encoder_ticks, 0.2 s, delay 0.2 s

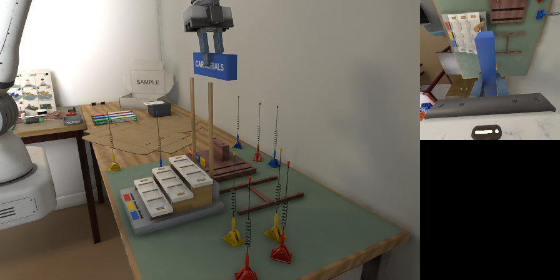R joints 21 19 83 -14 74 76, 554 -246 381, -2 -25 -97, 100 -7 0, 25. Torso joints 479. Base. Camera 159 -866 431, 50 80 -33, 85 -53 -1
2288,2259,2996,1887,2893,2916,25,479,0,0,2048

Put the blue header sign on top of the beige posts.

2253,2215,3061,1882,2886,2978,16,479,0,0,2048
